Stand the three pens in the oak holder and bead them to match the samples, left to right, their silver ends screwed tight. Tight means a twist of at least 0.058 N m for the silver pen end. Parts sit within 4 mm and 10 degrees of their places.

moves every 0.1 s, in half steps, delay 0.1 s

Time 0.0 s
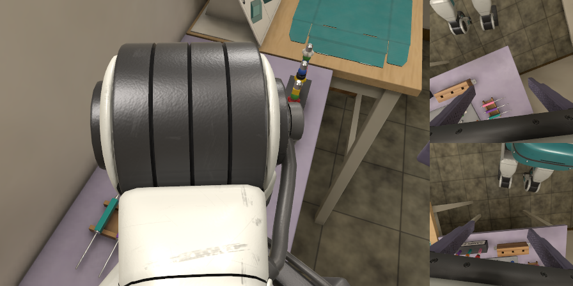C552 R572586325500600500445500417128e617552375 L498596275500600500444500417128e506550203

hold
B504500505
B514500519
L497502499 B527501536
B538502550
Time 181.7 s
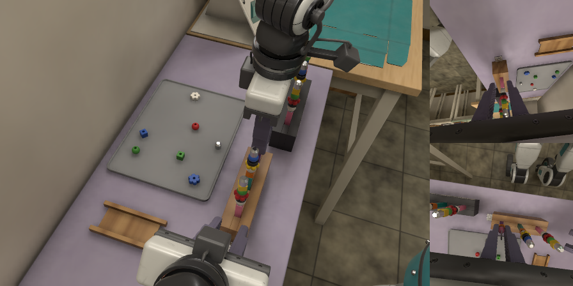C552 R522626346500600500466500406015e578550396 L508626308524571566406500534028e492550194

hold
hold
R500500500500502500514
R500500500500502500510
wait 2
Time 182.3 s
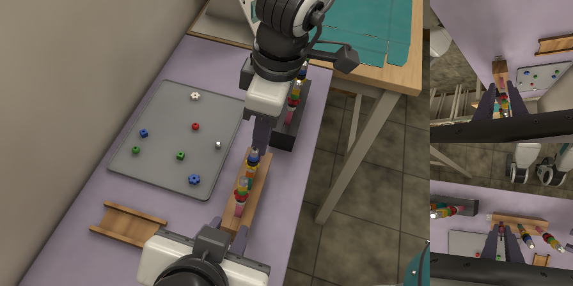C552 R522627346500600500466500406015e578551396 L508626308524571566406500534028e492550193

hold
hold
R491500505
R476500509
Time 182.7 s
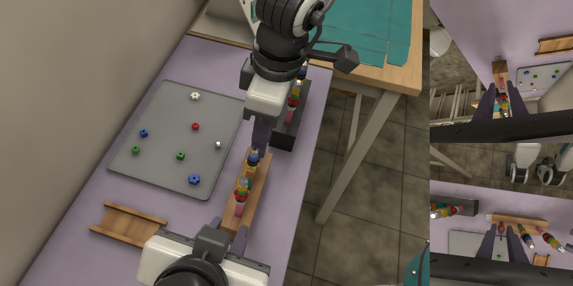C552 R522627346500600500465500406025e578551396 L508626308524571566406500534028e492550193

R451504518501504502496
R423510530506514505500
R411516538508524506500e450494479
R411524538509532508500e450496477
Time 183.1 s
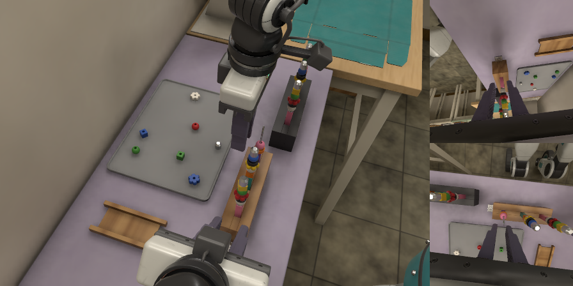C552 R514627350499600501463500407021e572551394 L508626308524571566406500534028e492550194

R415526539512536511500
R419526538512536513500
R419526538510536514500
R419526538510536514500
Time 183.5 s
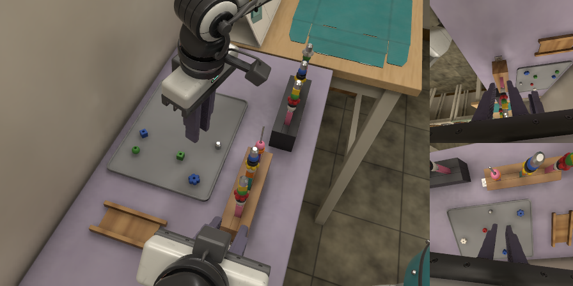C552 R493633359494599510439504421021e561551389 L508626308524571566406500534028e492550194

R417526538510534514500
R414526539508534514500e450514464
R425524536506528513500
R445516524505518511500
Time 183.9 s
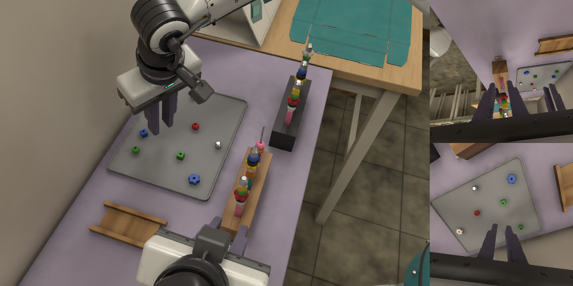C552 R475639368490598519420503441021e550554382 L508626308524571566406500534028e492550194

R467510514
R485504506501502504500
hold
hold
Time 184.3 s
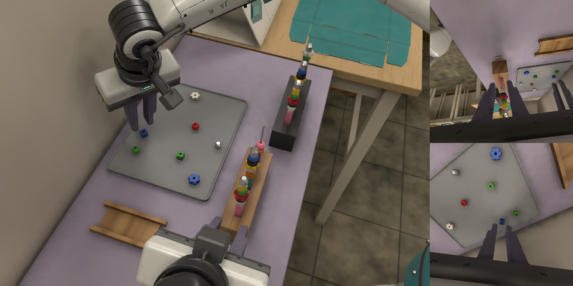C552 R467642371487597522415500447021e545557378 L508626308524571566406500534028e492550194

hold
hold
R500516500
R502530499
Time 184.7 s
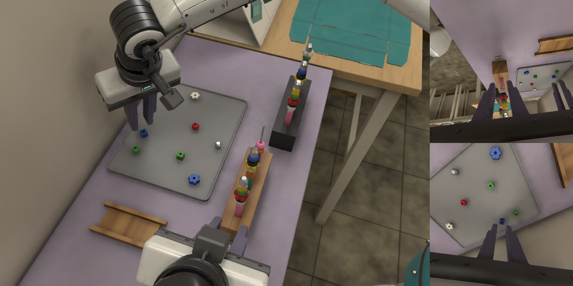C552 R466642371486597522415500447021e545557378 L508626308524571566406500534028e492550194

R502534499
R500530500
R500518500
R500506500
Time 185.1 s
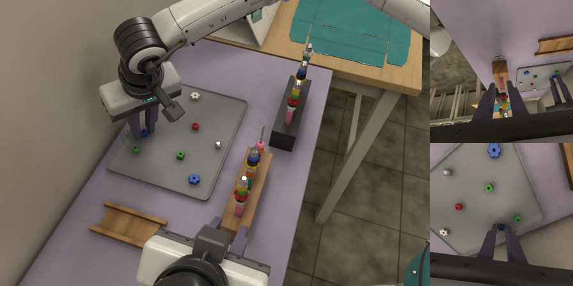C552 R467649371487597522415500447021e544560378 L508626308524571566406500534028e492550194

hold
R500500500500500500479
hold
hold
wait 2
